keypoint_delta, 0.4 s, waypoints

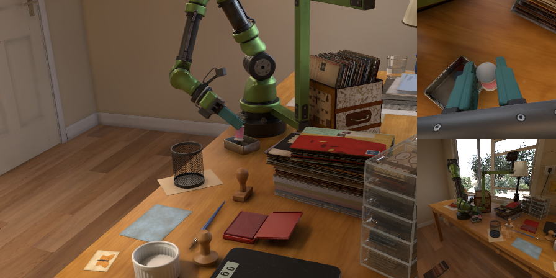R 57 509 1440, 74 61 -28, -10 -30 -95, 26. Camera 600, -2 36 93, 100 6 0

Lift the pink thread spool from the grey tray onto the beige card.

R484503490473515464497517525
